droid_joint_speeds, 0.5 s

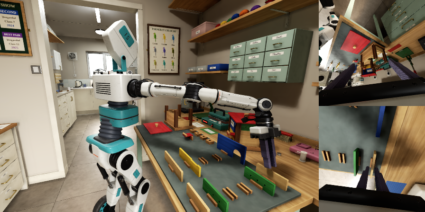R joints 81 89 -101 32 -89 73 -113, 170 -875 869, -16 -24 -96, 84 -54 -1, 22. L joints 126 60 -118 104 141 -54 -47, 479 137 1095, 17 -71 -68, 97 23 0, 128. Torso joints 348. Base. Camera -558 -839 1240, 77 60 -20, 62 -79 0

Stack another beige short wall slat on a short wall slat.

[-0.01, -0.01, 0.00, -0.02, 0.01, -0.01, -0.01, 0.83, 0.00, 0.00, 0.00, 0.00, 0.00, 0.00, 0.00, 0.00, 0.000, 0.000, 0.000, 0.000]
